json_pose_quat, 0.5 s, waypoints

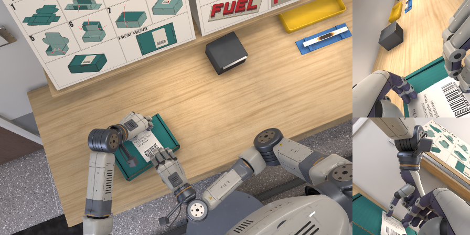R 430 123 116, 73 1 -68, 68 1 73, 20, tips 15 29 124, 22 64 126, 4 64 125, -12 65 121, -27 67 109. L 542 118 90, 1 -1 -100, -19 98 -1, 39, tips 15 -20 124, 24 -75 126, 6 -74 125, -10 -40 66, -21 -39 59. Base. Camera 253 139 1332, 21 -12 -97, -54 -84 -1
{"right": {"position": [0.430, 0.123, 0.116], "rotation": [0.280, 0.643, 0.653, 0.285], "gripper": 0.020, "thumb": [0.015, 0.029, 0.124], "index": [0.022, 0.064, 0.126], "middle": [0.004, 0.064, 0.125], "ring": [-0.012, 0.065, 0.121], "little": [-0.027, 0.067, 0.109]}, "left": {"position": [0.542, 0.118, 0.090], "rotation": [0.005, -0.093, 0.996, -0.004], "gripper": 0.039, "thumb": [0.015, -0.020, 0.124], "index": [0.024, -0.075, 0.126], "middle": [0.006, -0.074, 0.125], "ring": [-0.010, -0.040, 0.066], "little": [-0.021, -0.039, 0.059]}, "base": [0.000, 0.000, 0.000]}

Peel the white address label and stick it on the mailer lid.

{"right": {"position": [0.427, 0.094, 0.124], "rotation": [0.280, 0.644, 0.653, 0.284], "gripper": 0.051, "thumb": [0.015, 0.009, 0.124], "index": [0.021, 0.084, 0.125], "middle": [0.004, 0.079, 0.125], "ring": [-0.012, 0.080, 0.122], "little": [-0.028, 0.084, 0.109]}, "left": {"position": [0.541, 0.119, 0.082], "rotation": [0.000, -0.092, 0.996, 0.000], "gripper": 0.041, "thumb": [0.014, -0.021, 0.124], "middle": [0.007, -0.081, 0.127], "ring": [-0.010, -0.040, 0.067], "little": [-0.022, -0.039, 0.059]}}
